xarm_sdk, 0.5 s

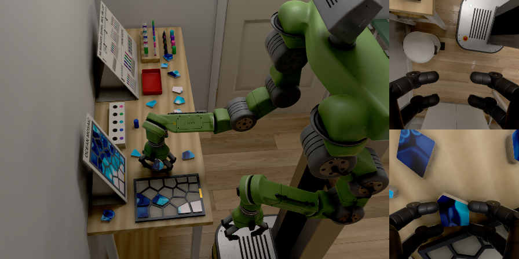R 497 -166 16, 0 0 -100, -92 39 0, 37, tips 18 -27 131, 18 26 131, -18 26 131, -18 -23 131. L 236 193 126, 0 0 -100, -99 -11 0, 40, tips 19 28 131, 18 -28 130, -18 -28 131, -18 28 130. Base. Camera 501 768 1302, -10 -65 -75, -99 10 4
right.set_servo_cartesian([496.5, -165.9, 16.0, 180.0, -0.1, -112.7])
right.set_gripper_position(248)
right.move_thumb(18.3, -27.0, 130.5)
right.move_index(18.4, 25.7, 130.6)
right.move_middle(-18.4, 25.7, 130.9)
right.move_ring(-18.4, -23.2, 130.8)
left.set_servo_cartesian([235.6, 192.5, 125.9, 179.9, 0.1, -83.5])
left.set_gripper_position(269)
left.move_thumb(18.6, 28.1, 130.9)
left.move_index(18.4, -27.9, 130.3)
left.move_middle(-18.4, -28.2, 130.5)
left.move_ring(-18.4, 27.8, 130.3)
base.move(0.0, 0.0, 0.0)

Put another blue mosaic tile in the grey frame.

right.set_servo_cartesian([503.8, -79.3, 53.7, 180.0, -0.1, -103.3])
right.set_gripper_position(147)
right.move_thumb(18.3, -23.0, 128.5)
right.move_index(18.4, 18.8, 127.5)
right.move_middle(-18.4, 17.8, 127.8)
right.move_ring(-18.4, -16.1, 127.7)
left.set_servo_cartesian([235.1, 192.5, 126.0, 179.9, 0.1, -83.5])
left.move_index(18.4, -27.9, 130.2)
left.move_middle(-18.4, -28.1, 130.4)
left.move_ring(-18.4, 28.0, 130.2)
base.move(0.1, -0.1, 0.0)
